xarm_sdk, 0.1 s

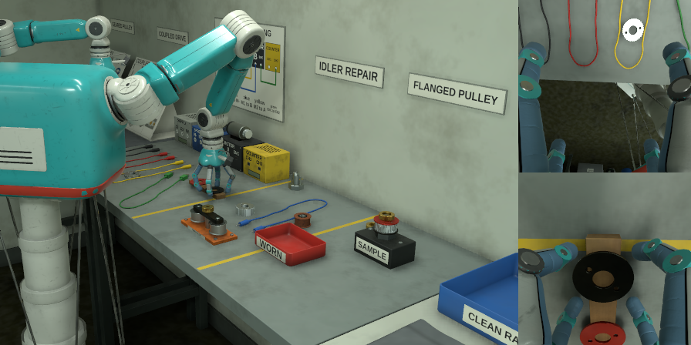R 274 -407 22, -1 -1 -100, 4 100 -1, 70, tips 0 -41 123, 42 0 123, 0 42 123, -42 0 123. L 418 -29 254, 0 0 -100, 0 -100 0, 126, tips 0 73 123, 73 0 123, 0 -73 123, -73 0 123. Base. Camera -1425 -765 649, 94 12 -32, 13 -99 1
right.set_servo_cartesian([273.6, -406.7, 21.6, -179.6, -0.5, 177.8])
right.set_gripper_position(469)
right.move_thumb(0.0, -41.5, 123.1)
right.move_index(41.5, 0.0, 123.0)
right.move_middle(0.0, 41.5, 123.0)
right.move_ring(-41.5, 0.0, 123.0)
left.set_servo_cartesian([418.1, -29.2, 253.9, -180.0, 0.1, 0.0])
left.set_gripper_position(850)
left.move_thumb(0.0, 72.7, 123.1)
left.move_index(72.8, 0.0, 123.1)
left.move_middle(0.0, -72.8, 123.1)
left.move_ring(-72.8, 0.0, 123.1)
base.move(0.0, 0.0, 0.0)

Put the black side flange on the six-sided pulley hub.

right.set_servo_cartesian([274.4, -407.8, 20.3, -179.6, -0.5, 177.9])
right.set_gripper_position(471)
right.move_thumb(0.0, -41.2, 123.5)
right.move_index(41.9, 0.0, 123.0)
right.move_middle(0.0, 41.9, 123.0)
right.move_ring(-41.9, 0.0, 123.0)
base.move(0.2, 0.0, 0.0)
